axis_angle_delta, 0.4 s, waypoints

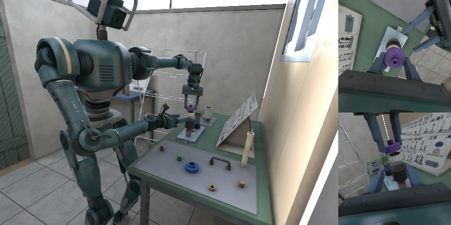R 317 270 134, 30 95 -4, 96 -30 0, 56. L 338 328 190, 0 -1 -100, -92 -39 0, 49. Base. Camera 759 -516 458, -53 79 -31, 82 57 7

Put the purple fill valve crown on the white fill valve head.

right position: 2.0 3.9 0.0
left position: 0.4 0.0 -1.1; gripper: 3.9
base: 0.0 0.0 0.0
